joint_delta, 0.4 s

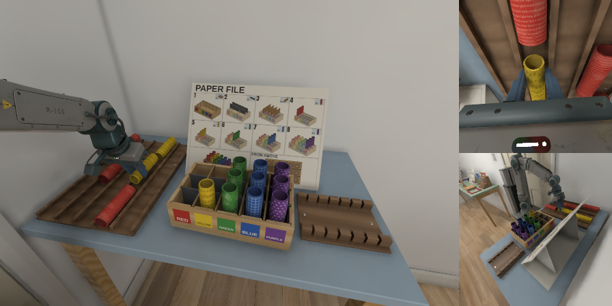R joints -45 0 -30 117 -5 43 10, 490 100 41, 35 4 -94, -12 99 -1, 29. Torso joints 230. Camera 95 -320 427, 80 26 -54, 30 -95 -1

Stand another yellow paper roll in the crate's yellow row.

R511543507314444802323494
